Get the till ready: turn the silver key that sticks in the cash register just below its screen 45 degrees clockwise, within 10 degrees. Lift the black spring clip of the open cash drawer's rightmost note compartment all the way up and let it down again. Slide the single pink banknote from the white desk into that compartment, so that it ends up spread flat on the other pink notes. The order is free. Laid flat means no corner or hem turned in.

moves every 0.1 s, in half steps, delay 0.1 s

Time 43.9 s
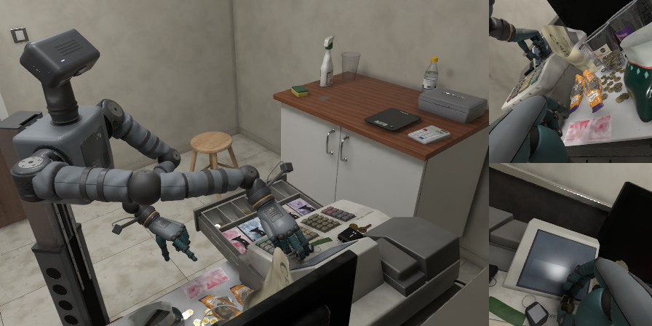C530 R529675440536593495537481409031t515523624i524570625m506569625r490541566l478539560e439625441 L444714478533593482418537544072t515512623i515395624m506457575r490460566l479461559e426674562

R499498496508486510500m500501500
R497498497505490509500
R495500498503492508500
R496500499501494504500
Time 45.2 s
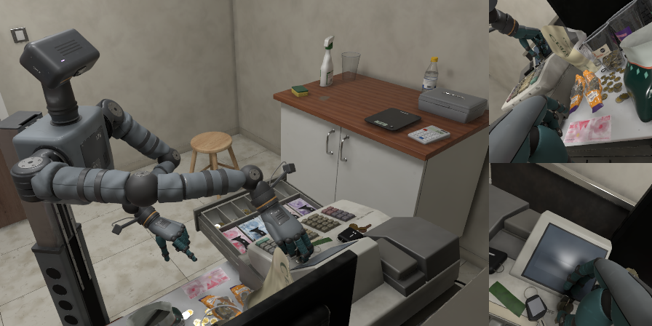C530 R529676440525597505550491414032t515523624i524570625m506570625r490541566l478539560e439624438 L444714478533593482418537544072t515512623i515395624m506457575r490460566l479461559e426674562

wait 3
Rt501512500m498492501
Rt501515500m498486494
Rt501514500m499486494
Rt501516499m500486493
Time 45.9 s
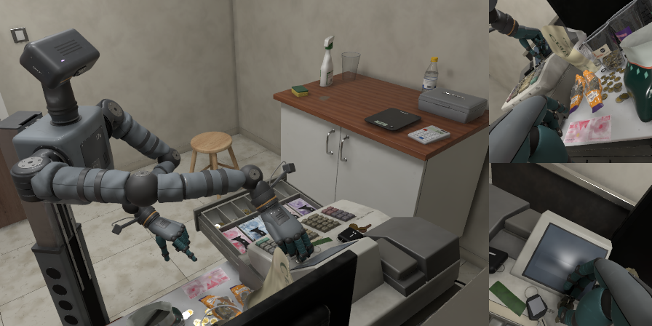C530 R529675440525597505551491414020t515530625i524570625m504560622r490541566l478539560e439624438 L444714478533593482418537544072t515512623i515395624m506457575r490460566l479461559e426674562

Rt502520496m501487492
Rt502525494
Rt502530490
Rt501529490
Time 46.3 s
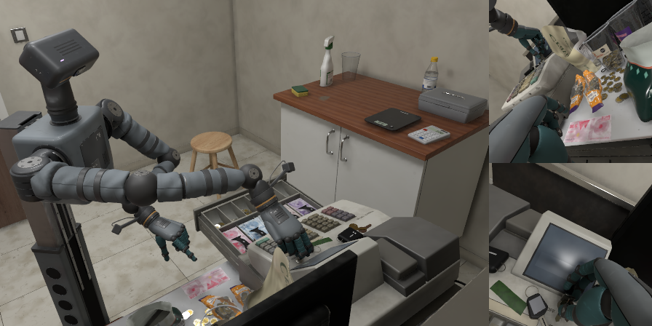C530 R528675440525597505551491414016t516533627i524570625m505558621r490541566l478539560e439624438 L444714478533593482418537544072t515512623i515395624m506457575r490460566l479461559e427674562

Rt499526491
Rt498523492
hold
hold
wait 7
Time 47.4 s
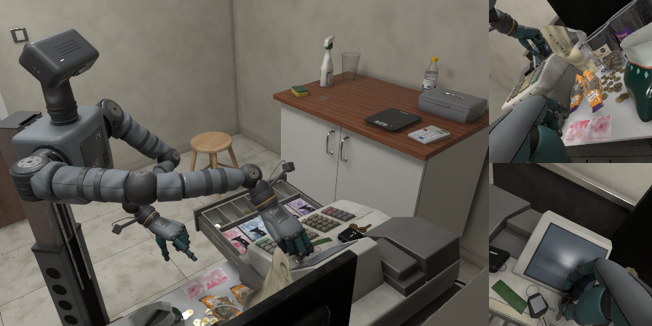C530 R528675441525597506551492414016t515534626i524570625m505559621r490541566l478539560e439624439 L444714478533593482418537544072t515512623i515395624m506457575r490460566l479461559e427673562

hold
hold
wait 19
R499502492499506498500
R499502492501510497500
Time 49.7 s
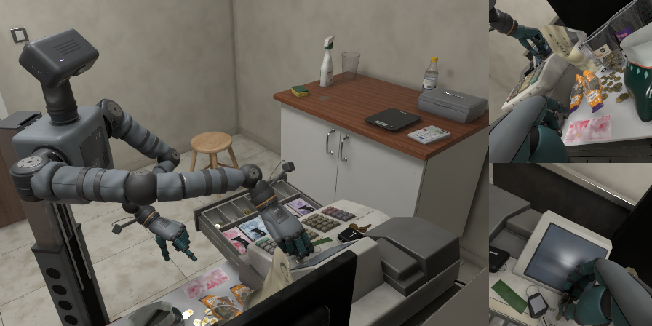C530 R528675441525597506550492414016t515534626i524570625m505559621r490541566l478539560e439624439 L444714478533593482418537544072t515512623i515395624m506457575r490460566l479461559e427673562

R500502494502514495500
R500502494502518493500
R502502495502518493500
R502502495502518493500
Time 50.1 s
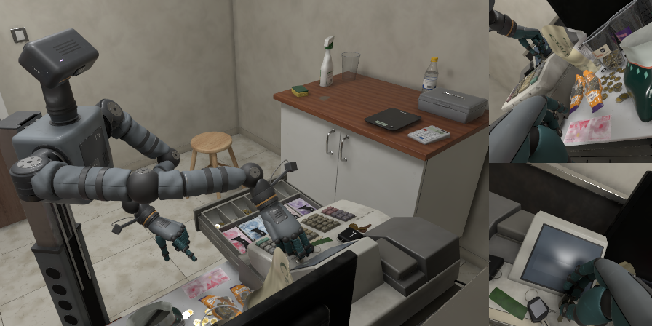C530 R529675441529596505541493409015t515534626i524570625m505559621r490541566l478539560e439625441 L444714478533593482418537544072t515512623i515395624m506457575r490460566l479461559e427673562

R501502497502518489500t496508497
R501502497503518484500t496509495
R501502497505518483500t495509495
R500502500505518483500t497514494
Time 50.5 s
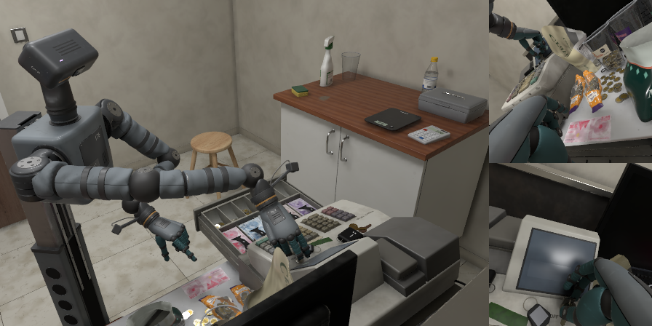C530 R529675440537593503528492404018t512531626i524570625m505558620r490541566l478539560e439626444 L444714478533593482418537544072t515512623i515395624m506457575r490460566l479461559e427673562

R499502503505518483500t499524492
R499502503503518484500t502530490
R499502503502518482500
R497502499502518482500
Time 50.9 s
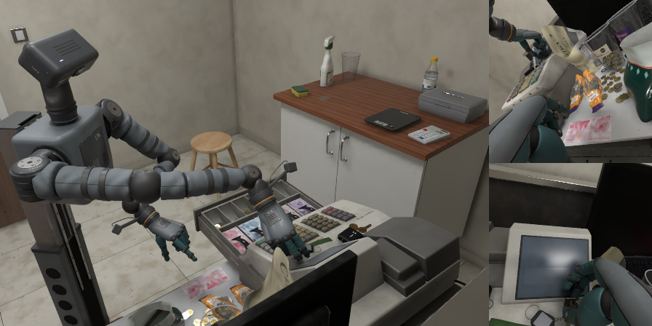C530 R530675440548588500514493401017t508533624i524570625m505560621r490541566l478539560e439626444 L444714478533593482418537544072t515512623i515395624m506457575r490460566l479461559e427673562

R499504496502518482500
R499504496500518483500
R499504496501516485500
R499504496502514487500
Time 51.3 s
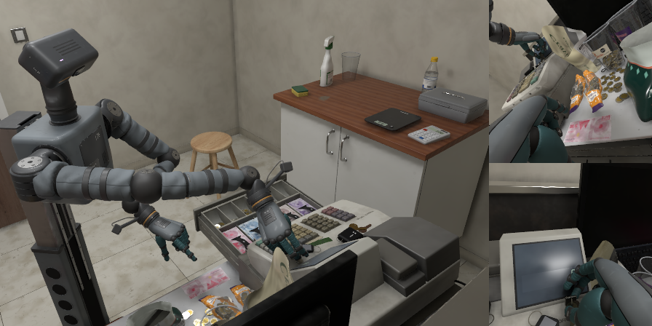C530 R530675441558582495501493400016t506535624i524570625m505562621r490541566l478539560e440628446 L444714478533593482418537544072t515512623i515395624m506457575r490460566l479461559e427673562

R500504494501508491500
hold
hold
hold
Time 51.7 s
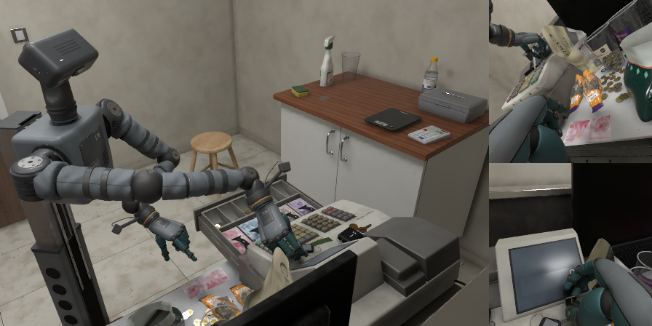C530 R530675441561579493496494400016t505535623i524570625m505562621r490541566l478539560e440628446 L444714478533593482418537544072t515512623i515395624m506457575r490460566l479461559e427673562

hold
hold
hold
hold
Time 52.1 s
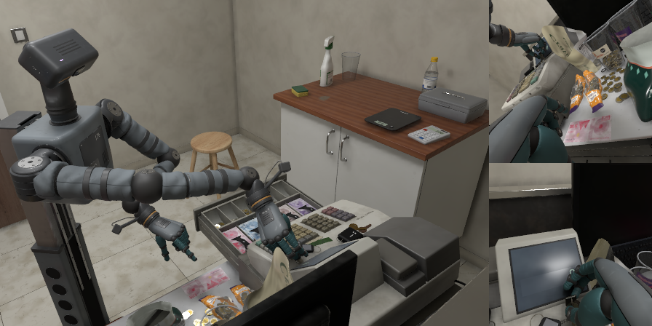C530 R530675441561579493496494400016t505535623i524570625m505562621r490541566l478539560e440628446 L444714478533593482418537544072t515512623i515395624m506457575r490460566l479461559e427673562

hold
hold
R500504494499502498500
Rt503505498i497508500m500501499
Rt499483499m501508499
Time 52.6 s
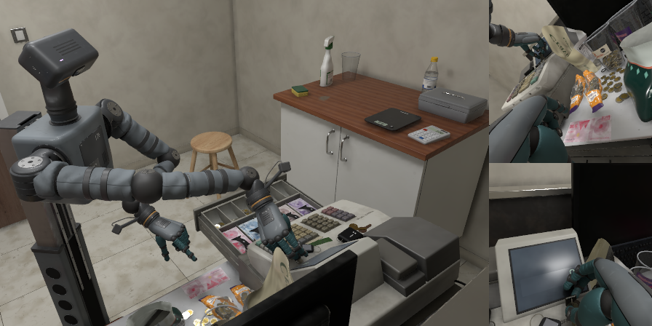C530 R530675441561579493496494400016t505535623i524570625m505562621r490541566l478539560e440628446 L444714478533593482418537544072t515512623i515395624m506457575r490460566l479461559e427673562

Rm501507498
Rt500481499m501507499
R496500499t500487499m499499501
Rt501500501m499493502
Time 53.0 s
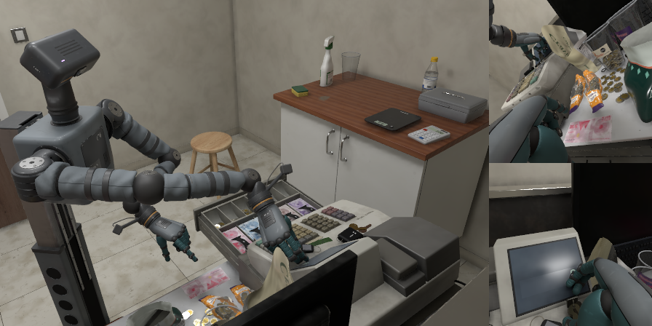C530 R531676440561579492495494400041t504518622i521578625m506570620r490541566l478539560e440629447 L445714478533593482418537544072t515512623i515395624m506457575r490460566l479461559e427674562

Rt502506501m498493502
Rt502509501m499493502
Rm499497502
Rt501503501m500499503
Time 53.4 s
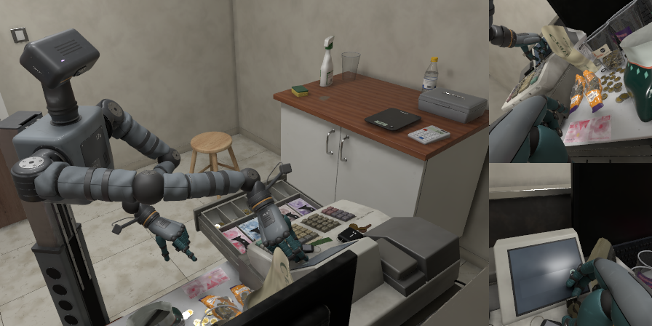C530 R530675440561579492495494400033t506522623i521578625m504562623r490541566l478539560e440629446 L444714478533593482418537544072t515512623i515395624m506457575r490460566l479461559e426674562

Rt501501500m500501502
hold
hold
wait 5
R490498497496496501500
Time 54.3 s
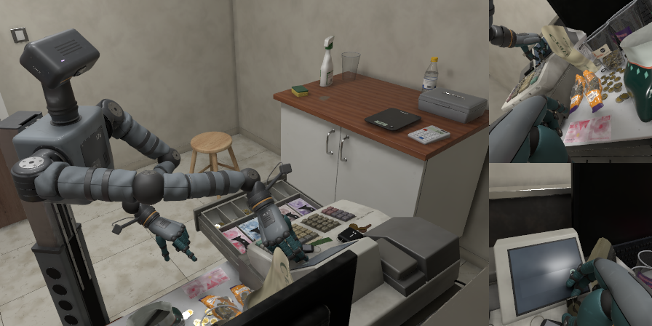C530 R530675440561579492495494400032t507523623i521578625m504562625r490541566l478539560e440629446 L444714478533593482418537544072t515512623i515395624m506457575r490460566l479461559e426674562

R488498496492494503500
R485496495490492502500
R484496497490490502500
R484498497491492503500
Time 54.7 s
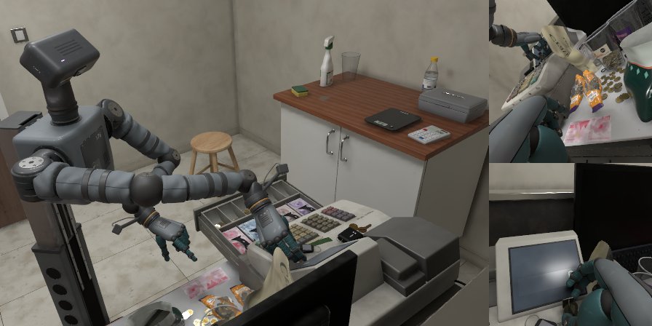C530 R529675439560579491501488401032t507523623i521578625m504562625r490541566l478539560e439628443 L444714478533593482418537544072t515512623i515395624m506457575r490460566l479461559e426674562

R487498500492494503500
R489498504494494500500
R490500508
R493500511
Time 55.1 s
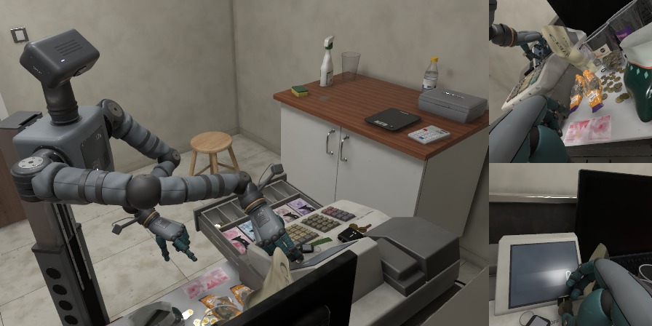C530 R527675440560579489506482402032t507523623i521578625m504562625r490541566l478539560e439626439 L444714478533593482418537544072t515512623i515395624m506457575r490460566l479461559e426674562

R496500512
R495500510
R495500510
R496500512m499498500
